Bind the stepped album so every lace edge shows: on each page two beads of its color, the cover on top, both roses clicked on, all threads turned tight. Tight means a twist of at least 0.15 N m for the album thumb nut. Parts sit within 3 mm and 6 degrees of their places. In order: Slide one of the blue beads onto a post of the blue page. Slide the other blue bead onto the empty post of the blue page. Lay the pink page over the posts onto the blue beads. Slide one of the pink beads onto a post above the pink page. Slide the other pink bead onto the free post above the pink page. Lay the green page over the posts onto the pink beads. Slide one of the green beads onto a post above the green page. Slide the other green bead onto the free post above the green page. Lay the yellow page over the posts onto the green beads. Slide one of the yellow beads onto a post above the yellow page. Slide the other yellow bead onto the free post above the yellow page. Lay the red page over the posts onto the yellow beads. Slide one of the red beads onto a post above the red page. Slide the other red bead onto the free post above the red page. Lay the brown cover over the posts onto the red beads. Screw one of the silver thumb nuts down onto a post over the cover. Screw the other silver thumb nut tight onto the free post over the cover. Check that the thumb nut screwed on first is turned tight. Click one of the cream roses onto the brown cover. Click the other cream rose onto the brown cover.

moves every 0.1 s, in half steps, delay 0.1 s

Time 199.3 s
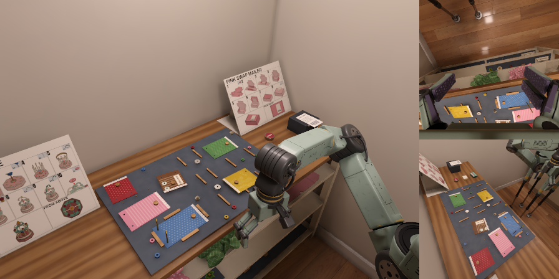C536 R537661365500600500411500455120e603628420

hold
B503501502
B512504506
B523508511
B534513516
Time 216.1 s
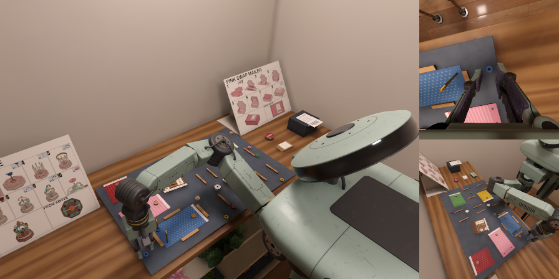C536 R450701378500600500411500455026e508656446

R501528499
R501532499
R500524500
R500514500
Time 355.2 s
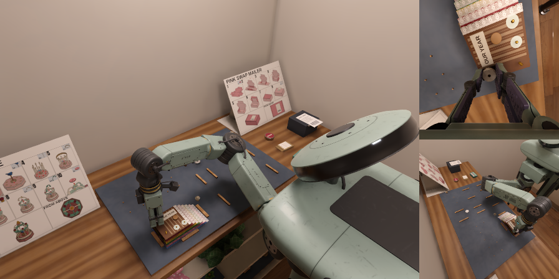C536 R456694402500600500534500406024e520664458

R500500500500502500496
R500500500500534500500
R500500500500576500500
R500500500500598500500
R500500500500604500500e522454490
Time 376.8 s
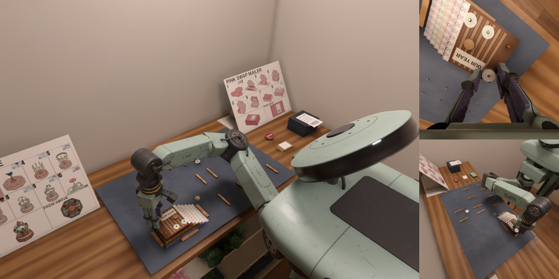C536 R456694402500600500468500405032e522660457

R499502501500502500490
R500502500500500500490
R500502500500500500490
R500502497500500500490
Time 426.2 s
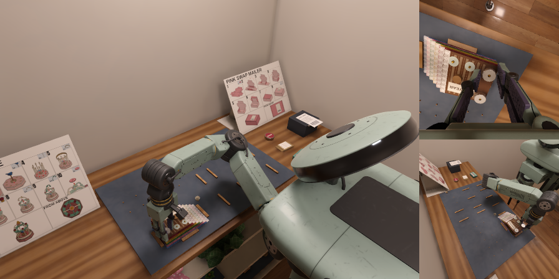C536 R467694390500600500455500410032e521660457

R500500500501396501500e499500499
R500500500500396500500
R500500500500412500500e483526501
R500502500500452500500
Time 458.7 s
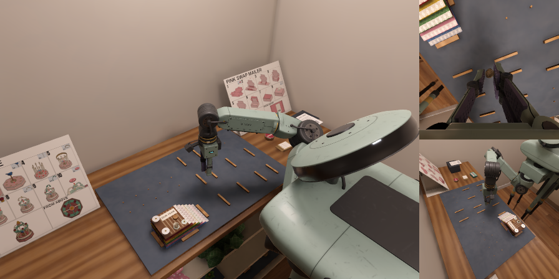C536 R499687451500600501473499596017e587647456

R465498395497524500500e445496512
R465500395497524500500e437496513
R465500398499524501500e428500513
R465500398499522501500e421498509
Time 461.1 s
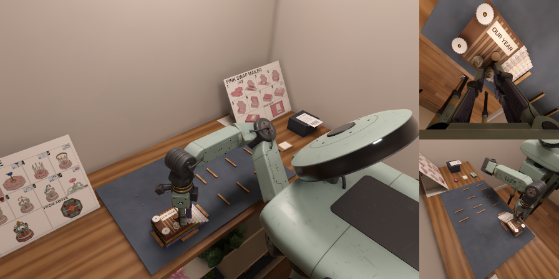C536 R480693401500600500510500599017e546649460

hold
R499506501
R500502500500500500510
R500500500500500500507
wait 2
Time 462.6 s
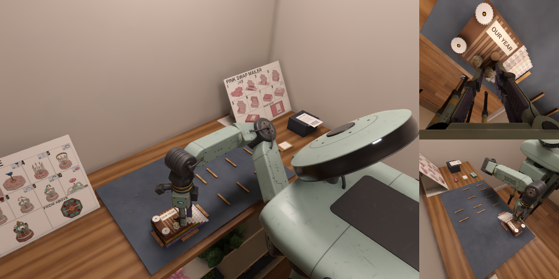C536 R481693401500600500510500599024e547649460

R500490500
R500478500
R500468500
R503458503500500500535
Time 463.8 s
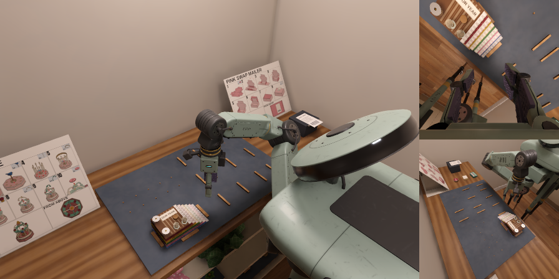C536 R503671420499600500510500599059e570651462

R525500520e540494488
hold
hold
hold
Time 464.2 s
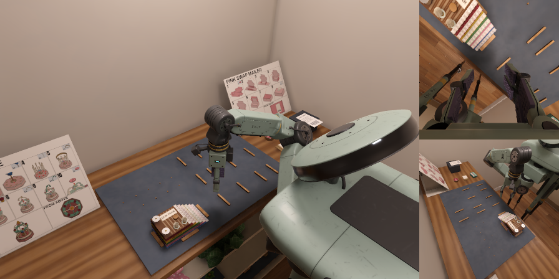C536 R508671423500600500510500599059e580650460

hold
hold
hold
hold
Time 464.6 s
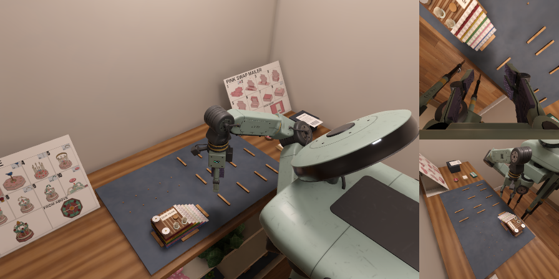C536 R508671423500600500510500599059e580650460

hold
hold
hold
hold
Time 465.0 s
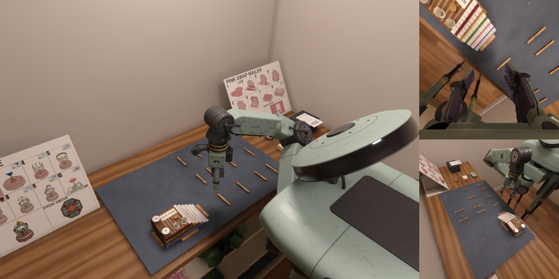C536 R508671423500600500510500599059e580650460

done
